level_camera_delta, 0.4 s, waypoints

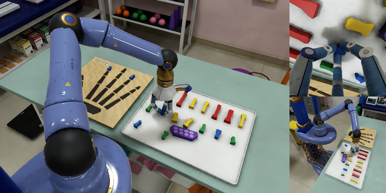R 72 718 642, 0 100 0, -49 0 -87, 9, tips 0 -11 146, 12 6 147, -12 6 147. Base. Camera 741, 0 71 71, 100 1 0

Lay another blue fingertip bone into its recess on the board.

R500483501500499500491t500502500i495499498m505499497 B500500500
